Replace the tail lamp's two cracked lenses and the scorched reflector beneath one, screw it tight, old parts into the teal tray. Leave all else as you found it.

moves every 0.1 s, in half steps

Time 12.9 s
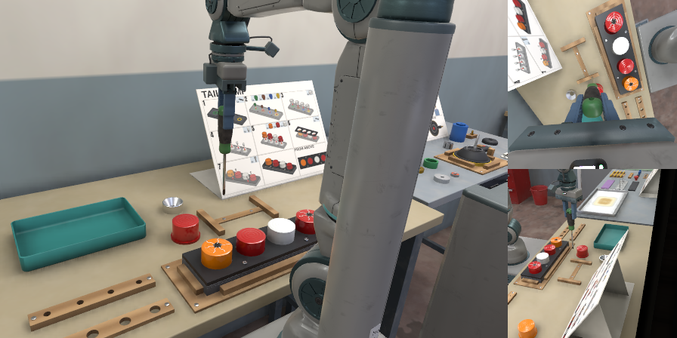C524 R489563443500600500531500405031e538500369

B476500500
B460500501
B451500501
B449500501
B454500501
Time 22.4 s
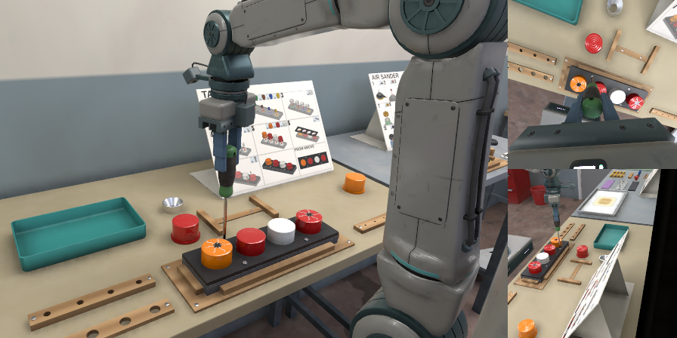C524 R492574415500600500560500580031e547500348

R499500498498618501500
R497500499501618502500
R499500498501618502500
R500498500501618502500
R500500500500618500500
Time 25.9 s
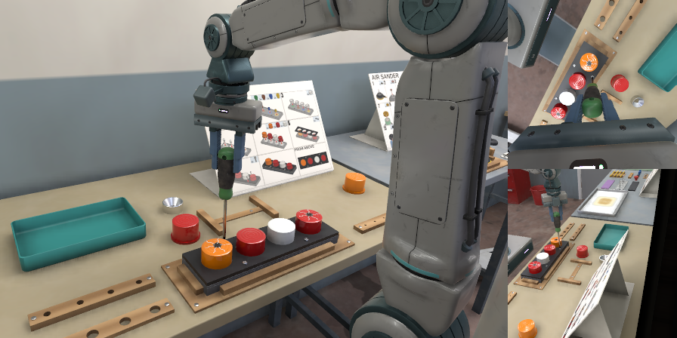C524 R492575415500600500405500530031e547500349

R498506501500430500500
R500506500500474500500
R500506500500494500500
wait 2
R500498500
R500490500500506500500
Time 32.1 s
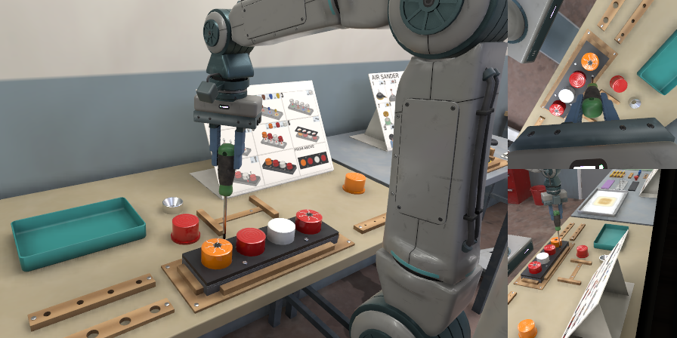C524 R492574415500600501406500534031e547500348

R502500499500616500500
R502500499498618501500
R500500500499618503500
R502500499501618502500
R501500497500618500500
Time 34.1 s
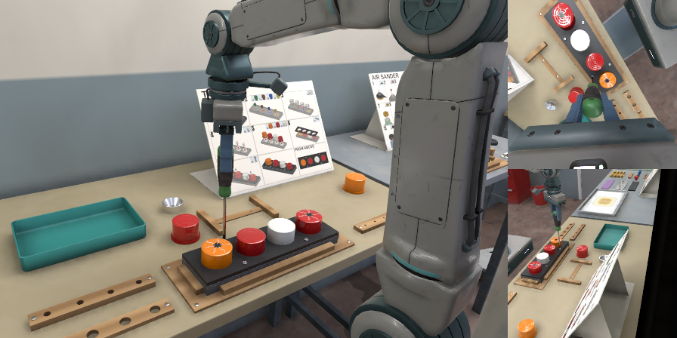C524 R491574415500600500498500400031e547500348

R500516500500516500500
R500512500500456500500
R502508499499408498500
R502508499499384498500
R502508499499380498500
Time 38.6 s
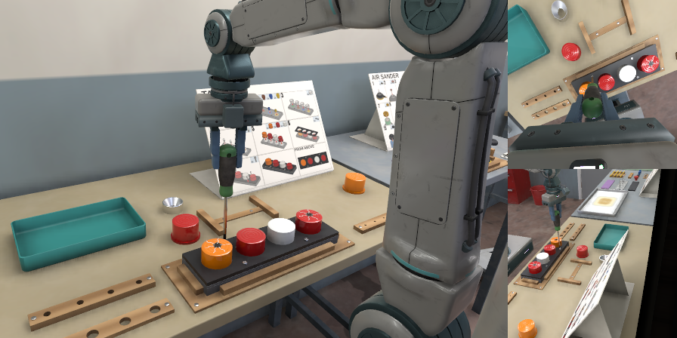C524 R492574414500600500599500515031e548500348

R497500499501618502500
R500500500500618500500
R500498500498618501500
R498500501501618502500
R498500501501618502500
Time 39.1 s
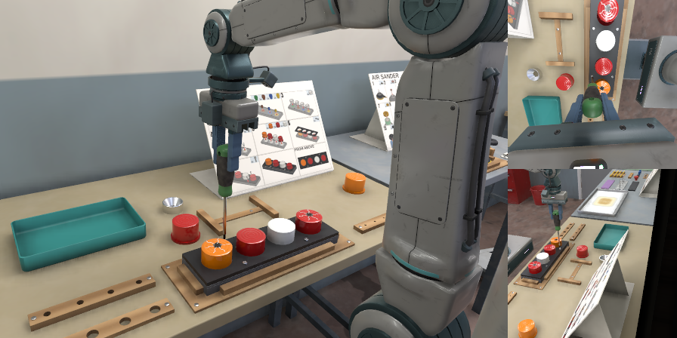C524 R491574414500600500558500419031e548500348

R500500500501618502500
R501500502501610502500
R501508502500568500500
R500516500500516500500
R500512500500456500500
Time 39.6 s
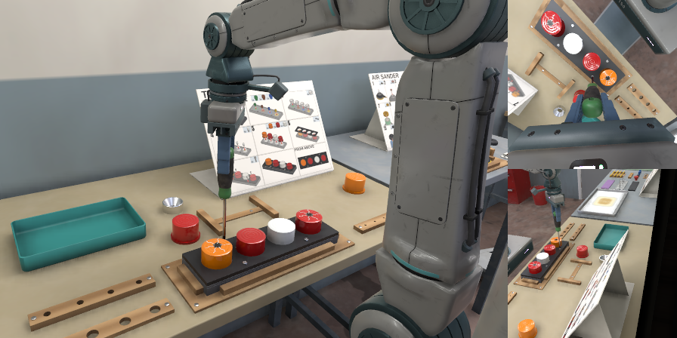C524 R491575415499600501489501401031e547500348

R501508497499408498500
R500508500499384498500
R502508499499380498500
R502508499499380498500
R502508499499380498500
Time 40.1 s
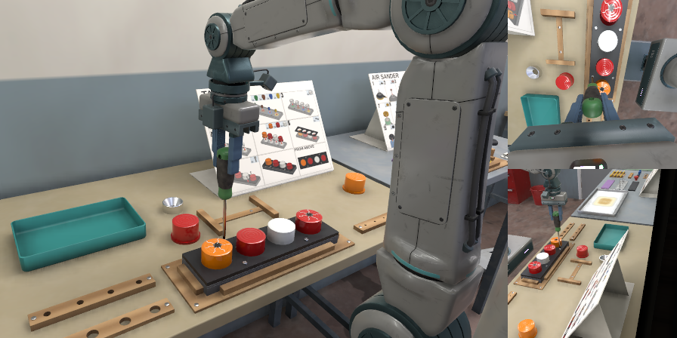C524 R491575414499600500577501436031e548500348

R501508502499380498500
R501508502499380498500
R501508502501380497500
R501508502501380497500
R501508502502380499500
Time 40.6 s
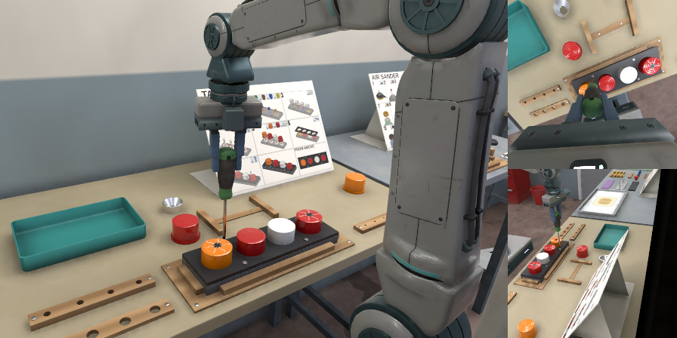C524 R492575414500600499592500540031e547500349

R502508503500380500500
R501508502502380499500
R499508503502380499500
R499508503502380499500
R499508503500380500500
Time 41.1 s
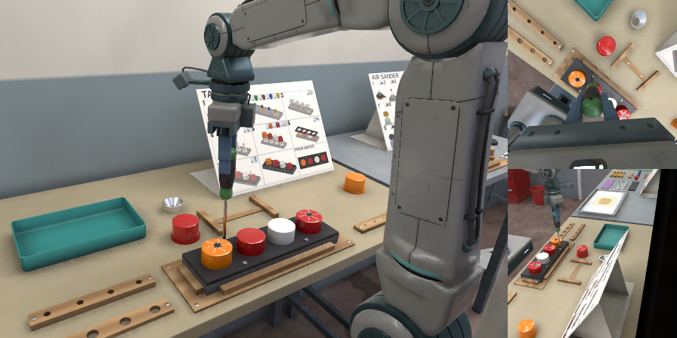C524 R492575414500600500516500599031e547500349

R499508503500380500500
R499508503500380500500
R499508503500380500500
R497508502500380500500
R497508502502380499500
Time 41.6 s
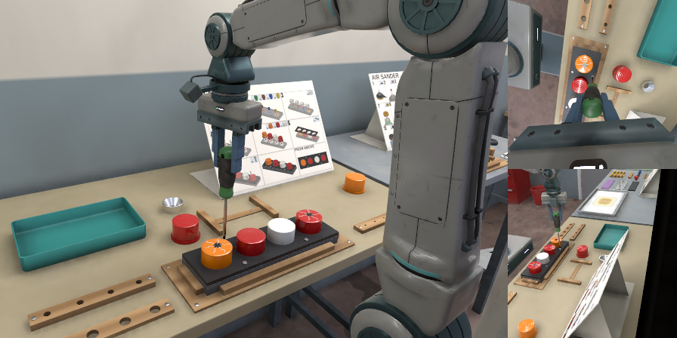C524 R492575415500600500413500550031e547500349

R498508501500388500500
R498508501500430500500
R498508501500474500500
hold
hold
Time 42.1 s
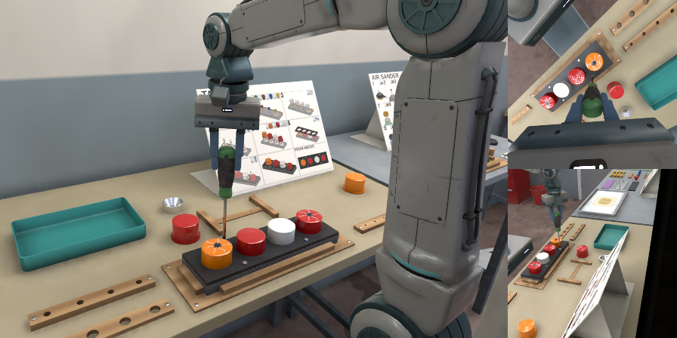C524 R492575415500600500400500500031e547500349

R500498500
R500490500500506500500
R502488499501548502500
R502494499501592502500
R502498499500612500500
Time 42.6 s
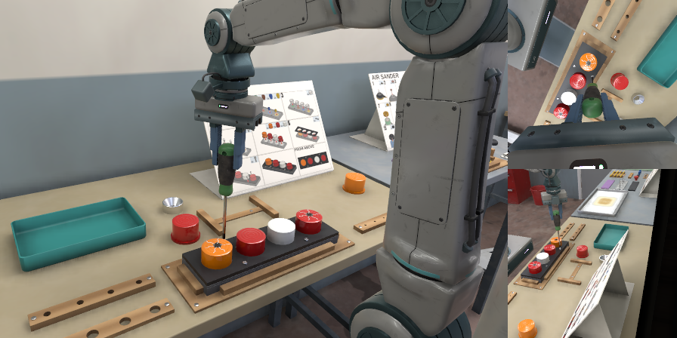C524 R492574415500600501410500544031e548500348

R500500500500616500500
R502500499501618502500
R502500499501618502500
R502500499498618501500
R499500498498618501500
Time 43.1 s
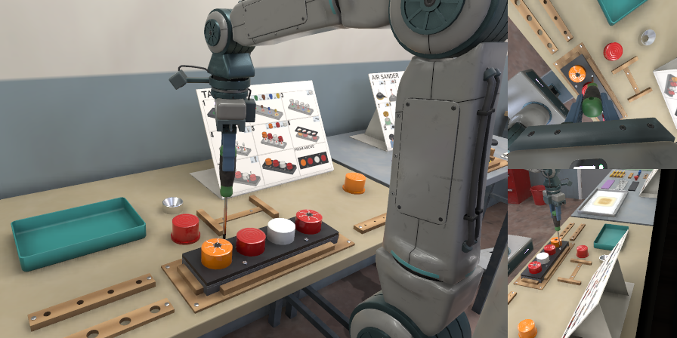C524 R492574415500600500499500600031e548500348

R499500498500618500500
R499498498500618500500
R499500498501618502500
R499500498501618502500
R499500498501616502500
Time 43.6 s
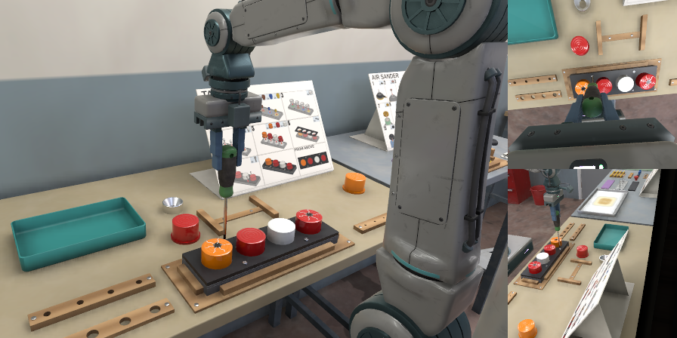C524 R492574414500600500589500546031e548500348

R498500501500616500500
R498500501498618501500
R498500501501618502500
R500500500501618502500
R499498498501618502500
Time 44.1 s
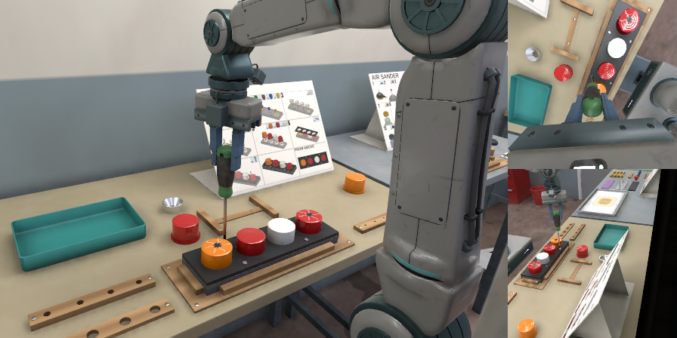C524 R491574414500600500581500442031e548500348

R498498501501618502500
R498500501500618500500
R501500502500618500500
R501502502501610502500
R500508500501568502500
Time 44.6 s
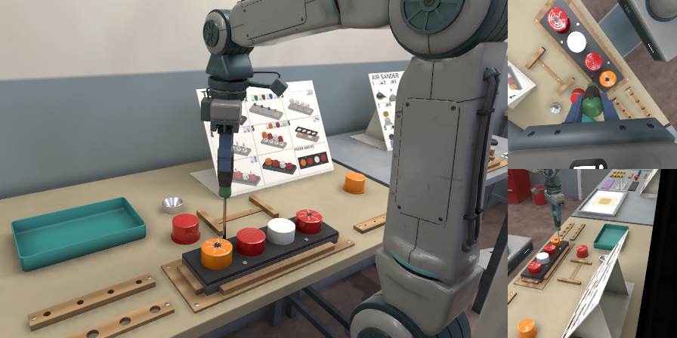C524 R491574415500600500498500400031e548500348

R500516500500516500500
R500514500499454498500
R500512500499408498500
R502512499499386498500
R502512499499380498500
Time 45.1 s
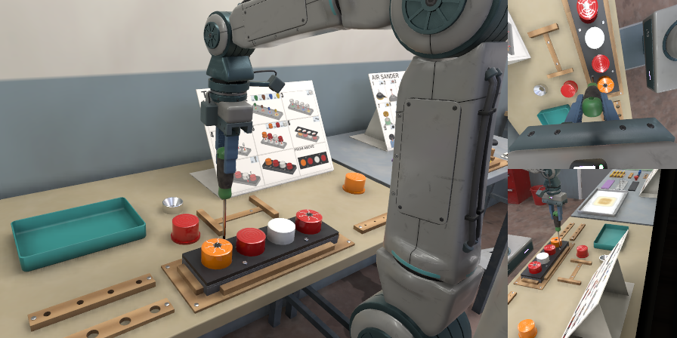C524 R491575414499600501542501409031e548500348

R502512499499380498500
R500512500498380497500
R501512502499380498500
R503512501499380498500
R503512501501380497500
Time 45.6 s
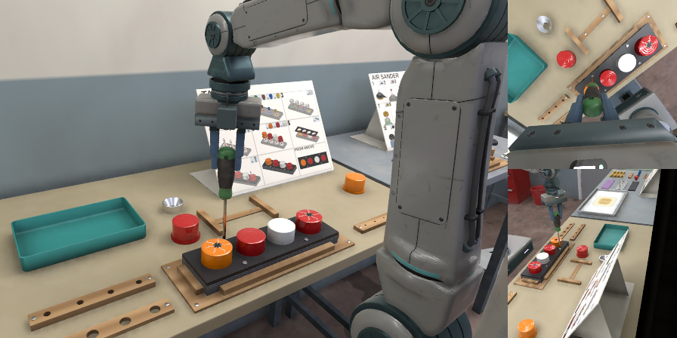C524 R492575414499600499600501508031e548500348

R501512502501380497500
R501512502501380497500
R502510503501380497500
R502510503502380499500
R502510503502380499500
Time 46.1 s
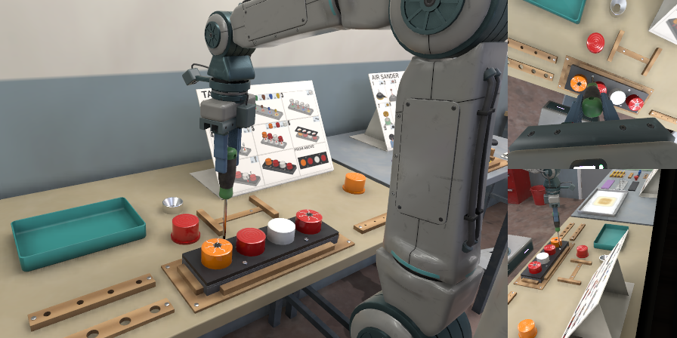C524 R492574414500600499538501592031e548500348

R499510503502380499500
R499510503501380497500
R498510504501380497500
R499510503500380500500
R499510503500380500500
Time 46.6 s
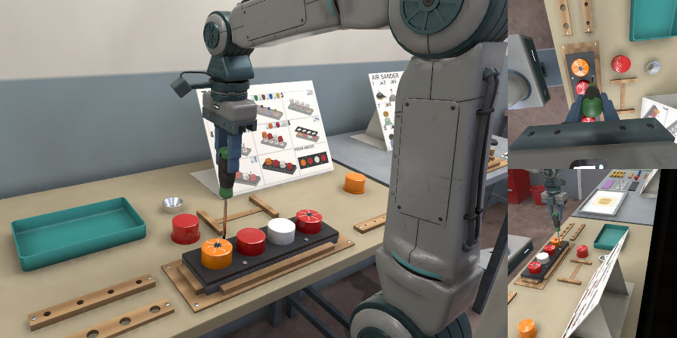C524 R492574415501600500435500576031e547500349

R499510503500380500500
R499510503500380500500
R498510501500386500500
R498510501500428500500
R498510501500472500500
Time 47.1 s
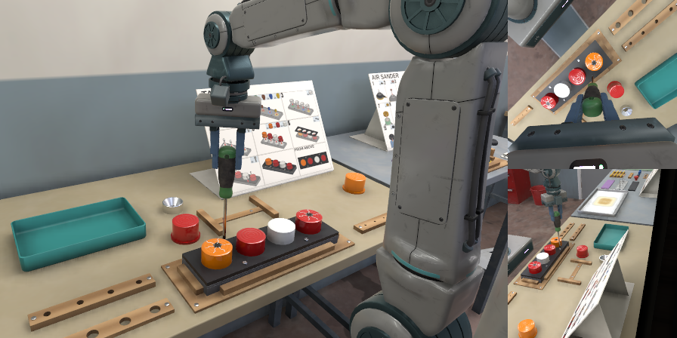C524 R492574415500600501400500500031e547500348

hold
hold
R500500500
R500490500500508500500
R501488502500548500500
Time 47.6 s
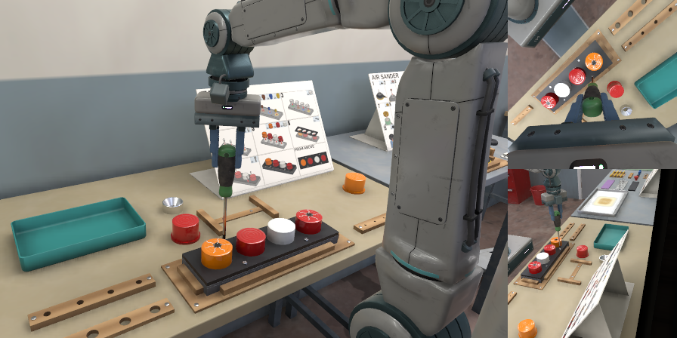C524 R492573415500600501400500506031e548500348

R503494501499592503500
R503500501499614503500
R502500499500618500500
R501500497500618500500
R499500498500616500500
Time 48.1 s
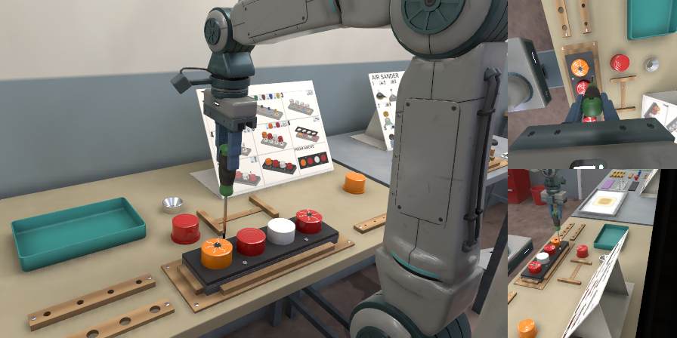C524 R492573415500600500456500590031e548500348

R499500498500616500500
R499500498500618500500
R501500497501618502500
R502500499501618502500
R500500500499618503500
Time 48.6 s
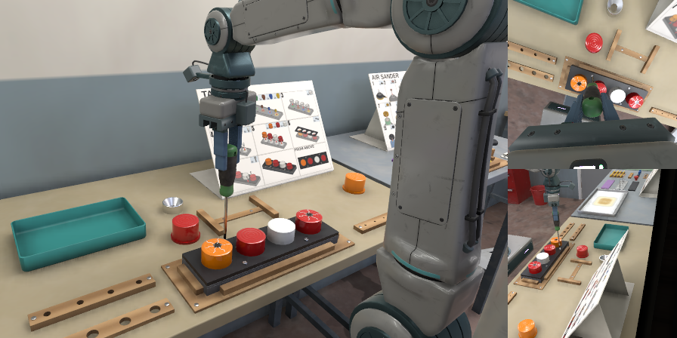C524 R492573414500600500560500580031e548500348

R497500499498618501500
R497500499500618500500
R497500499500618500500
R500500500501618502500
R500500500501618502500
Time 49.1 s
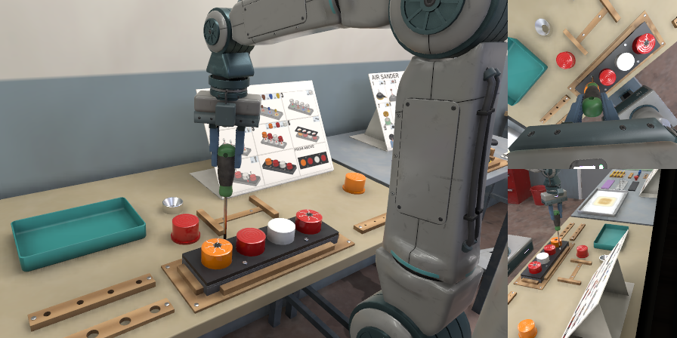C524 R492573414500600500598500482031e548500348

R498498501501618502500
R498498501501616502500
R498500501501616502500
R500500500500618500500
R498500501498618501500
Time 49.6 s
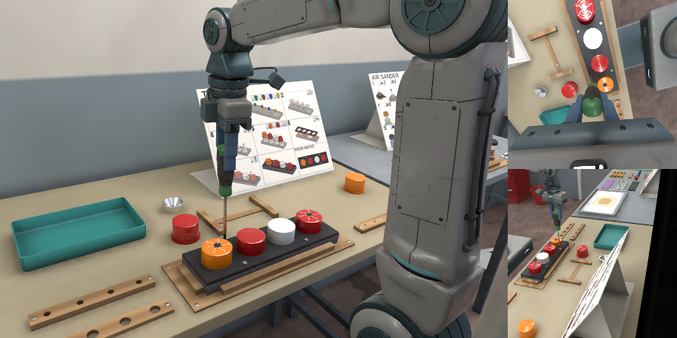C524 R491573414500600500529500404031e548500348

R499502503501610502500
R501510502501570502500
R502516499500516500500
R500512500499454498500
R499510498499406498500
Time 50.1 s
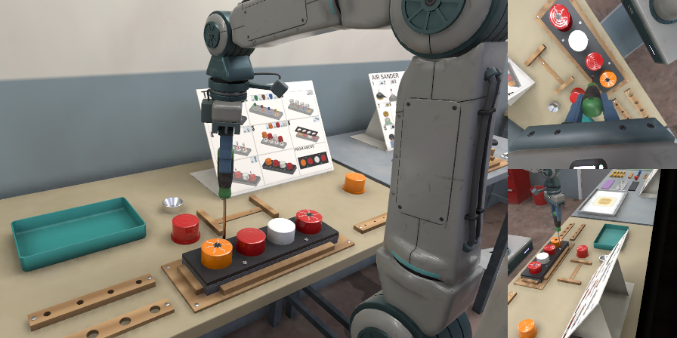C524 R491574415499600501512501401031e548500348

R501510497499386498500
R502510499499382498500
R502510499499380498500
R503508501499380498500
R503508501501380497500
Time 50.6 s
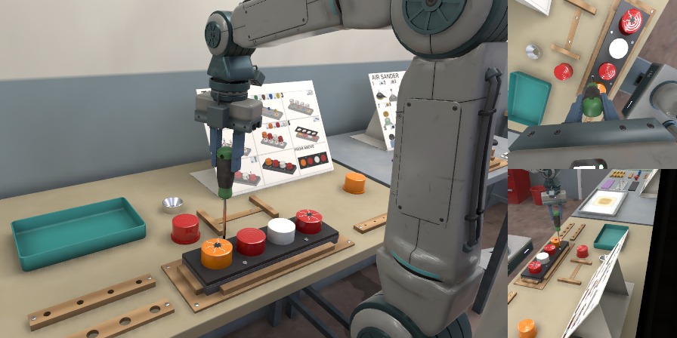C524 R491574414499600500593501464031e548500348

R503508501501380497500
R501508502501380497500
R501508502501380497500
R502508503501380497500
R502508503502380499500
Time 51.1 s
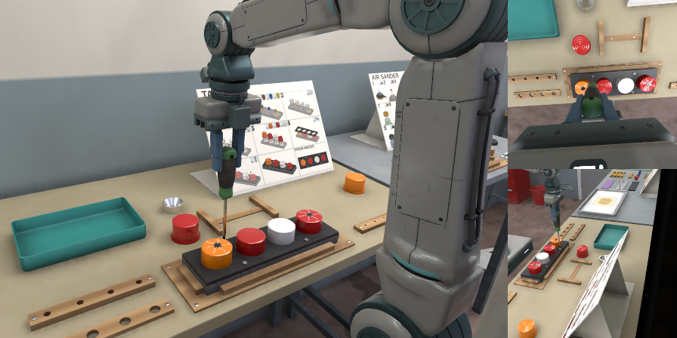C524 R492574414500600499581501559031e548500348

R502508503502380499500
R499508503502380499500
R499508503501380497500
R499508503502380499500
R499508503500380500500
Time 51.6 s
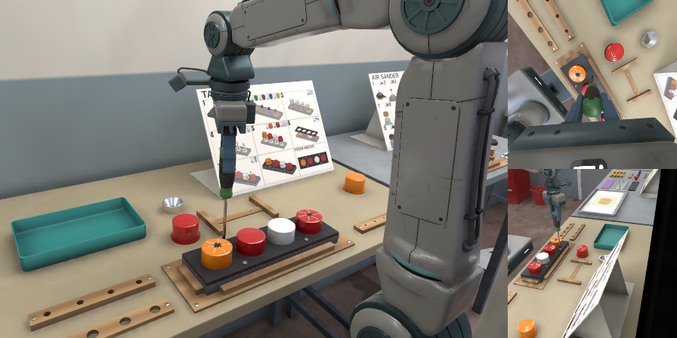C524 R492574414500600500473500596031e547500348

R499508503500380500500
R499508503500380500500
R499508503500380500500
R498508501500380500500
R498508501499388498500
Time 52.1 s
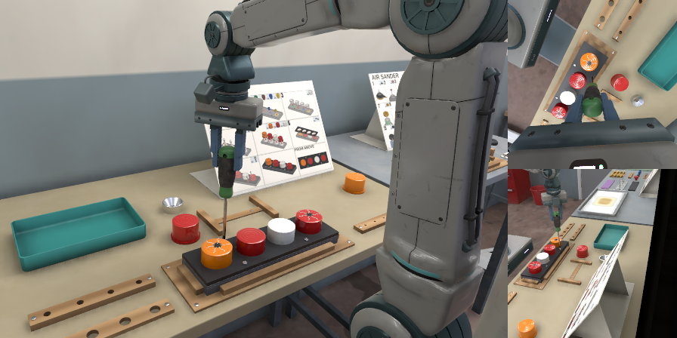C524 R492574415500600500402500521031e547500349

R498508501500428500500
R498508501500472500500
hold
hold
R502492503500510500500
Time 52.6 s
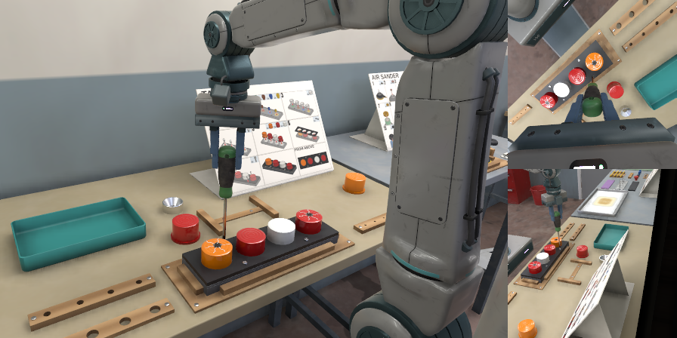C524 R492574415500600500400500500031e547500349

R504480507500526500500
R507478515500558500500
R509488521501590502500
R513494525501606502500
R517498522500608500500
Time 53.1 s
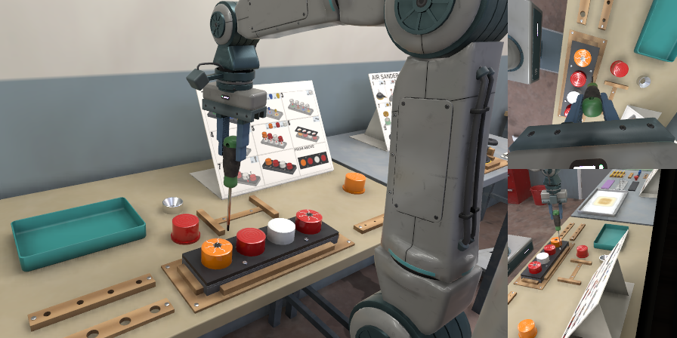C524 R494571420500600500425500566031e547500350

R519498519500608500500
R519498519500608500500
R522498516501608502500
R522500516501606502500
R522500516500606500500
